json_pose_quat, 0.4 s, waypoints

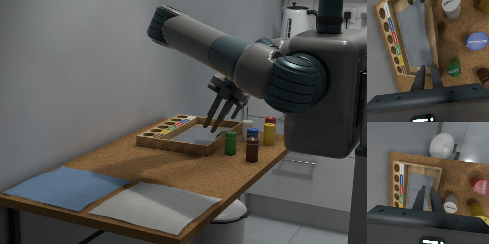R 472 -401 843, 45 2 -90, -89 -3 -45, 18. L 465 -211 842, 44 2 -90, -90 -3 -44, 18. Base. Camera -316 1546 1365, 43 -86 -26, -89 -45 1
{"right": {"position": [0.472, -0.401, 0.843], "rotation": [0.165, -0.700, 0.676, -0.158], "gripper": 0.018}, "left": {"position": [0.465, -0.211, 0.842], "rotation": [0.162, -0.700, 0.678, -0.156], "gripper": 0.018}, "base": [0.000, 0.000, 0.000]}

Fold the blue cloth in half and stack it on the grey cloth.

{"right": {"position": [0.480, -0.389, 0.880], "rotation": [0.094, -0.714, 0.688, -0.092]}, "left": {"position": [0.473, -0.199, 0.878], "rotation": [0.092, -0.713, 0.689, -0.091]}}
